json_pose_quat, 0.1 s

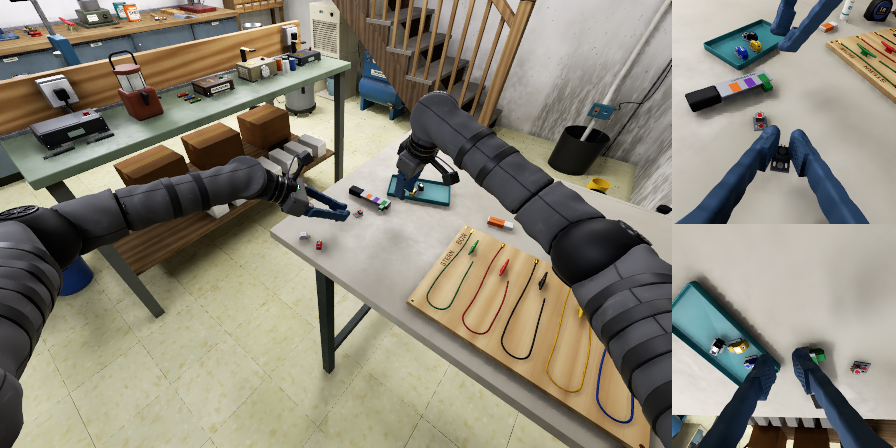R 742 -74 79, 33 7 -94, -77 60 -22, 19. L 661 80 52, 32 -77 -56, -92 -38 -1, 10. Camera 101 12 551, 71 11 -69, 15 -99 0
{"right": {"position": [0.742, -0.074, 0.079], "rotation": [0.165, -0.444, 0.880, -0.042], "gripper": 0.019}, "left": {"position": [0.661, 0.080, 0.052], "rotation": [0.259, 0.732, -0.492, 0.394], "gripper": 0.010}}

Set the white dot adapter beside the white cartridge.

{"right": {"position": [0.686, -0.047, 0.079], "rotation": [0.069, -0.627, 0.775, -0.020]}, "left": {"position": [0.617, 0.082, 0.045], "rotation": [0.285, 0.705, -0.528, 0.379], "gripper": 0.000}}
